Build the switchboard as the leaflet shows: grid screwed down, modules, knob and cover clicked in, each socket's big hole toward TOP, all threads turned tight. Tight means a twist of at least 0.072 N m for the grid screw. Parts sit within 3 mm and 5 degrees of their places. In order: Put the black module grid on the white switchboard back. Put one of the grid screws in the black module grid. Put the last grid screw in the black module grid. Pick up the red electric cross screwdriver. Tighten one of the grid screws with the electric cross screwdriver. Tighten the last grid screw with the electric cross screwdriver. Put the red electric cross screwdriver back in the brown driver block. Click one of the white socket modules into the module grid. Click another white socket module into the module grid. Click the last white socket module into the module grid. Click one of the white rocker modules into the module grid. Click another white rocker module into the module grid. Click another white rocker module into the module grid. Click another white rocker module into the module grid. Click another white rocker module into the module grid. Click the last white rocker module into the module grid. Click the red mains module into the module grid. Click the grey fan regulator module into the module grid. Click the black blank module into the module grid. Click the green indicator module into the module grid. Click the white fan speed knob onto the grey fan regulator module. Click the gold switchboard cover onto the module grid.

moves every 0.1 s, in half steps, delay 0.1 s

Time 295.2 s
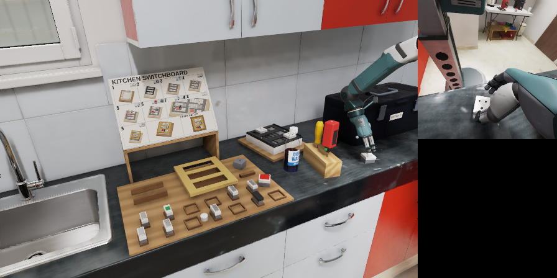C525 R666640517549586513472531409056t515511625i521582625m504582626e676530478

R500494500524530496500t500497500i500501500m500499500
R502494501523530498500m500502500
R503492502521530497500
R503492502520532499500
R501494503520532499500
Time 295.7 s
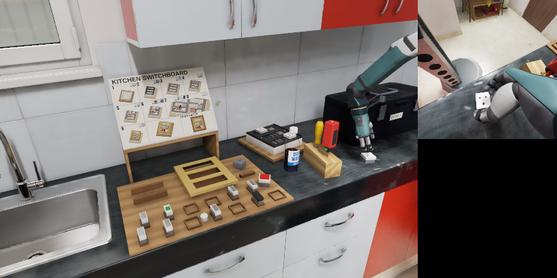C525 R666638517557581516451549428052t515513625i521580625m504581625e678524473

R501492503521532501500
R502492501521532501500
R502492501518532502500
R502494501518532502500
R501492503518532505500
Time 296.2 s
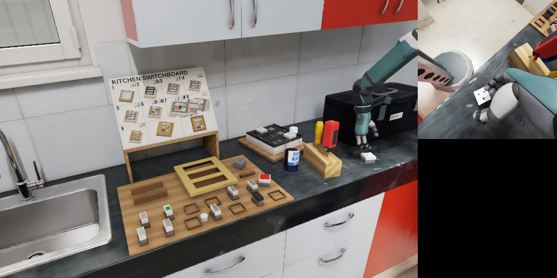C525 R666636518561578513433559456053t515513625i521581625m504581625e681518469

R502492501518534505500
R502492501516534505500
R502492504516532505500
R502492504516532508500
R502492501516534508500
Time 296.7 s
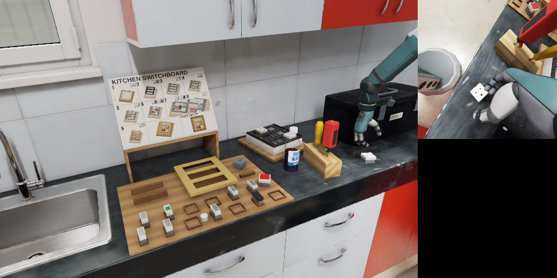C525 R666634518560579507422561488053t515513625i521581625m504581625e684513465

R502492501515532507500
R502496501508520505500
hold
hold
hold
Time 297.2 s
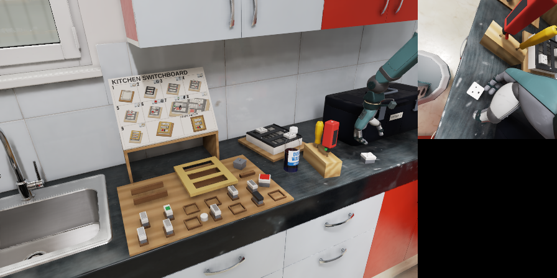C525 R667633518557582502418557511053t515513625i521581625m504581625e686510462

R500496500507512504500
R502492501512526508500
R502490501514534511500
R503492502514534511500
R503492502513532513500
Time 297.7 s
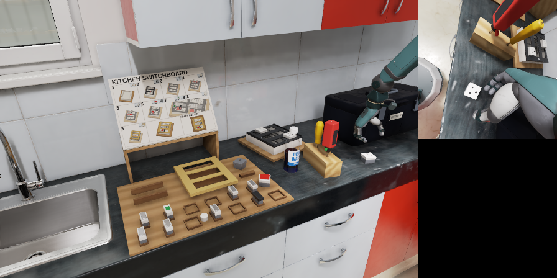C525 R667632518552585498419550530053t515513625i521581625m504581625e688508459

R504492500513532513500
R504492500512532515500
R504492500512532515500
R503492502512532515500
R503492502512532518500
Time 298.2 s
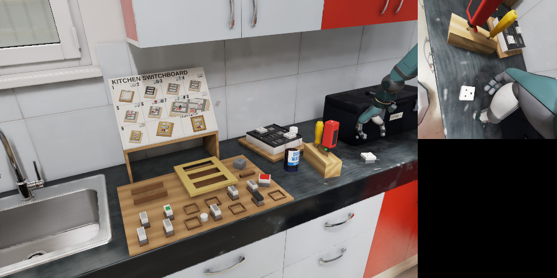C525 R667630519539592495427535558053t515513625i521581625m504581625e691504455

R504492500512532518500
R504492500512532518500
R504492500510530518500
R504492500510530518500
R506492499511530519500
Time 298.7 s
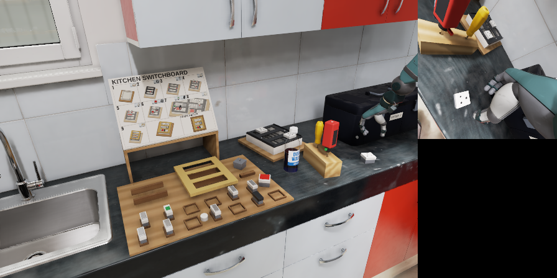C525 R668628519522597495443517580053t515513625i521581625m504581625e694502451

R506492499512530522500
R506494499510528521500
R504496500509524520500
R503496499508520517500
R503496499506514513500
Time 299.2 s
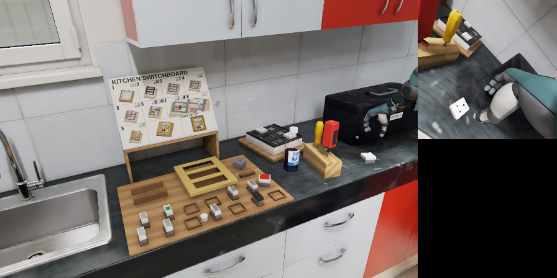C525 R668627519503600501463500593053t515513625i521581625m504581625e696500448

hold
hold
R500500500500500500500
hold
hold
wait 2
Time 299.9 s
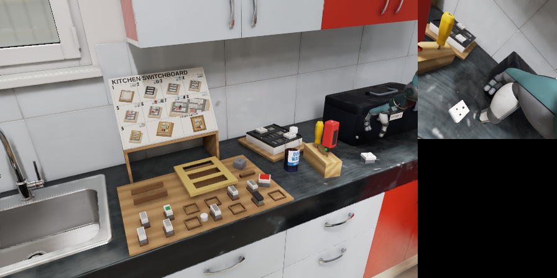C525 R668626519499600503468497595053t515513625i521581625m504581625e697500447

B504500500
B516500500
B532500500
R494500498 B545500501
B553500501
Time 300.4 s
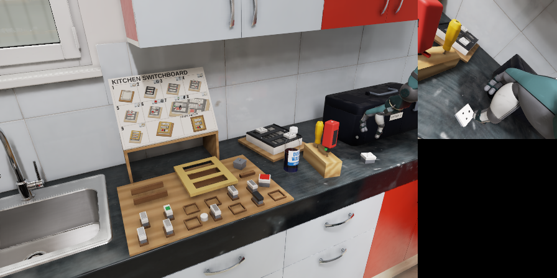C525 R660626516499600503468497595053t515513625i521581625m504581625e691500445

B554500501
B548500500
B536500500
B520500500
B507500495
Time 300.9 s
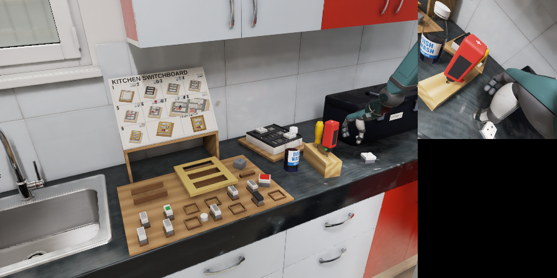C525 R637626506499600503468497595053t515513625i521581625m504581625e668500435

B502500482
R502500501 B503500465
B505500449
R500500500 B506500438
B507500432
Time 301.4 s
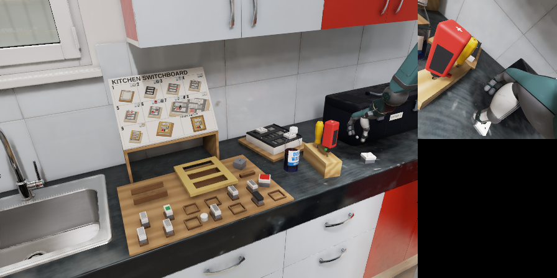C525 R647626511500600503478497598053t515513625i521581625m504581625e667500436

B507500433
B507500438
B506500450
B504500465
R500500500 B502500483
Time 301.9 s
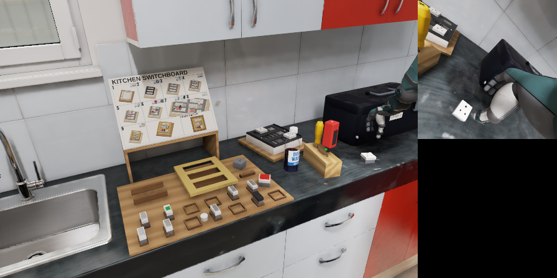C525 R667626517500600503500497600053t515513625i521581625m504581625e671500439

hold
R498500500
hold
hold
hold
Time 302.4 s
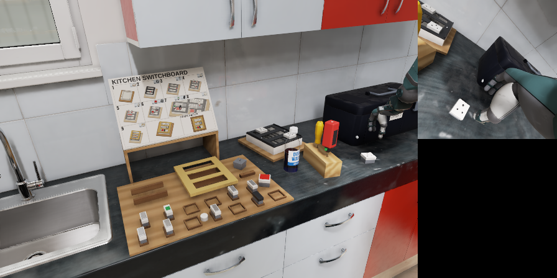C525 R669626517500600503502497600053t515513625i521581625m504581625e671500440

hold
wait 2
R496524501
R494550501500498500500
R489576504500496500500
R489588504500496498500
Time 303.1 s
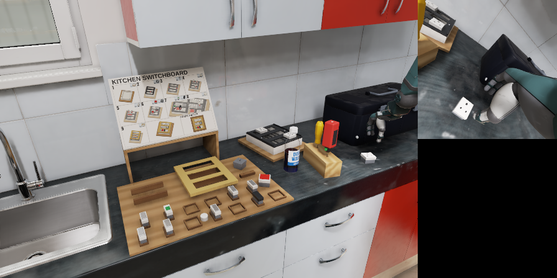C525 R668633517500600503501497600054t515513625i521581625m504581625e671502444

R489580502500496500500
R492558500
R496530499
hold
hold
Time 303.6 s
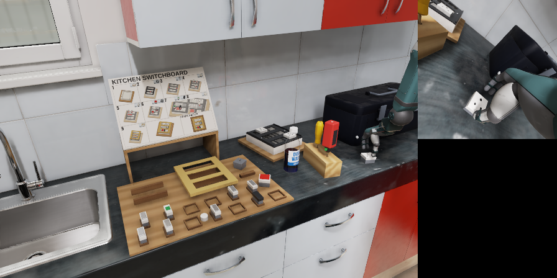C525 R666648518500600503499497600054t515513625i521581625m504581625e670513460

hold
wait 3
R498514500500498500500
R498528500
R498532500
R500528500
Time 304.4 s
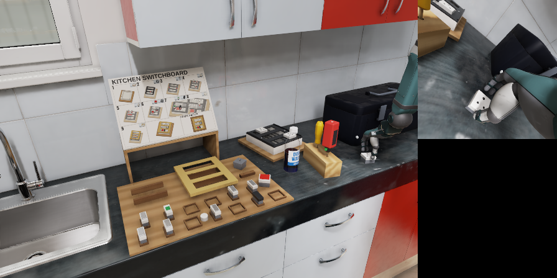C525 R666652518501600503498497600054t515513625i521581625m504581625e670515463

R500518498
hold
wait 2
R500500500t500506500i500495500m500490500
hold
Rt500506500i500495500m500495500
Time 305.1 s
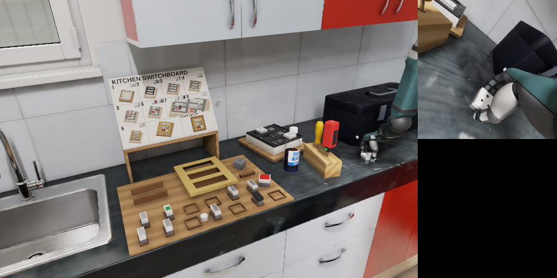C525 R666655518500600503498497600051t515513625i521580625m504579625e670518466

Rt500500499i500495500
Rt500501500i500499500m500499500
Rt500506499i500497499m500496499
Rt500512499i500495499m500495499
Rt501514498i500493499
